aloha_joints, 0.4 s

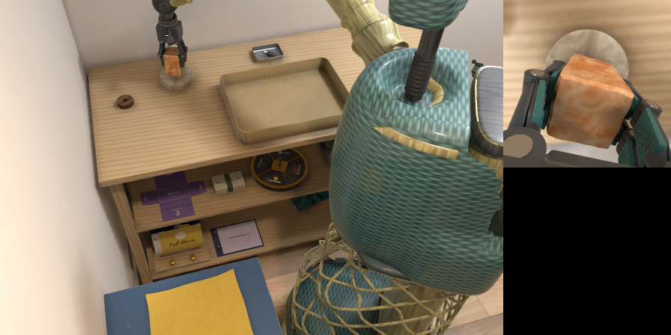R joints 121 45 34 81 120 63 100, 838 -476 95, -1 1 -100, 99 13 -1, 58. Torso joints 612. Base. Camera 168 898 1201, 18 -64 -75, -96 -26 0
[2.106, 0.791, 0.586, 1.407, 2.092, 1.107, 1.744, 0.51, 0.612, 0.000, 0.000, 0.000]

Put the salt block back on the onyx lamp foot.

[2.090, 0.789, 0.585, 1.404, 2.089, 1.092, 1.744, 0.46, 0.612, 0.000, 0.000, 0.000]
